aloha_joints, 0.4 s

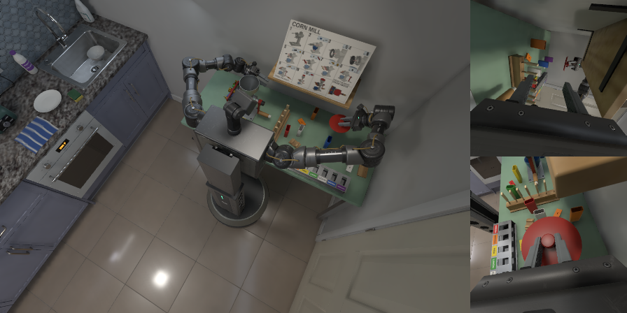R joints 133 66 -136 82 -71 60 -159, 471 -461 252, 1 71 -71, 100 -1 0, 25. L joints 82 41 -94 94 -15 36 -24, 565 60 211, -3 -97 -25, -9 -25 96, 59. Torso joints 748. Base. Camera -422 -311 1489, 32 22 -92, 47 -88 -5
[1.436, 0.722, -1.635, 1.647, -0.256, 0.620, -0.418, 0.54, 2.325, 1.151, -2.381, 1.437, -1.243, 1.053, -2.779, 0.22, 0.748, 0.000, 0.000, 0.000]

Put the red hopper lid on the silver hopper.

[1.436, 0.723, -1.635, 1.648, -0.256, 0.619, -0.418, 0.54, 2.573, 1.301, -2.228, 1.765, -1.402, 0.996, -2.509, 0.00, 0.748, 0.000, 0.000, 0.000]
